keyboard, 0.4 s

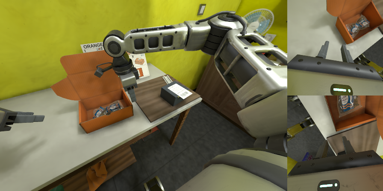R -52 289 325, 13 99 4, -37 1 93, 46. L -369 278 202, 16 80 58, 96 -1 -26, 40. Base. Head -26 42. Camera 446, 0 67 74, 100 0 0

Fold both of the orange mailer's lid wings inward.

R> d8 r16 w44 k6 q1 j14 L> a8 r12 w26 i1 e14 l1
